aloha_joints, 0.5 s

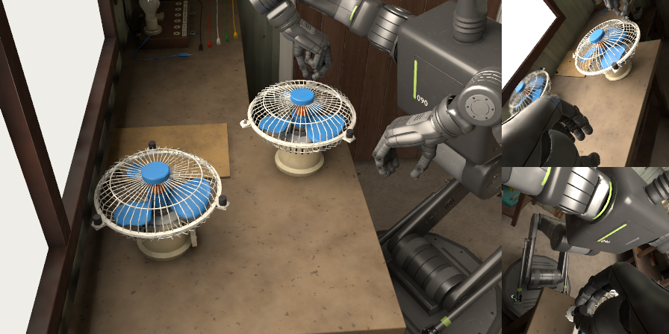R joints 126 64 -92 117 148 -97 -80, 301 -220 990, 0 3 -100, -79 61 1, 6, tips 15 36 124, 24 57 125, 6 57 125, -10 43 56, -22 42 51. L joints 102 64 -51 120 114 -87 0, 381 197 1033, 0 0 -100, -44 90 0, 25, tips 15 -27 125, 21 -67 125, 5 -66 126, -12 -68 121, -27 -69 109. Torso joints 169. Base. Camera 997 760 1698, -37 -67 -64, -87 48 -1
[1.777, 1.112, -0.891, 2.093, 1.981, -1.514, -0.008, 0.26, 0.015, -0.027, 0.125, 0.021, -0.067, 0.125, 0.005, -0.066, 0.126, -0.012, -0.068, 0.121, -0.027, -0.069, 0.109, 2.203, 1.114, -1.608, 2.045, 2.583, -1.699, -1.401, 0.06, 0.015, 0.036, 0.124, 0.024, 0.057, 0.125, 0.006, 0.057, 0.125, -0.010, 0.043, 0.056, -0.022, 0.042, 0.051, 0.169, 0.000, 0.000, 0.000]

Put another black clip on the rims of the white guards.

[1.776, 1.112, -0.892, 2.092, 1.981, -1.515, -0.009, 0.26, 0.015, -0.027, 0.125, 0.021, -0.067, 0.126, 0.005, -0.066, 0.126, -0.013, -0.067, 0.121, -0.028, -0.069, 0.109, 2.188, 1.119, -1.612, 2.054, 2.568, -1.689, -1.409, 0.00, 0.017, 0.050, 0.119, 0.022, 0.050, 0.122, 0.006, 0.050, 0.122, -0.010, 0.042, 0.056, -0.021, 0.041, 0.051, 0.169, 0.000, 0.000, 0.000]
